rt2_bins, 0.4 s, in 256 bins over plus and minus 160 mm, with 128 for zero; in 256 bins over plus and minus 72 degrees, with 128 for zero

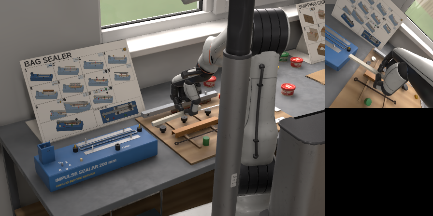R 544 -73 100, -6 0 -100, 99 16 -6, 0, tips 25 52 154, 26 80 157, 9 64 89, -14 60 80, -31 60 73. Base. Camera -729 631 887, 80 -39 -47, -43 -90 1

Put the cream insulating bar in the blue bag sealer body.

0 132 201 135 129 126 128 255 128 128 128 128 128 128 128 128 128 128 128 128 128 128 128 128 128 128
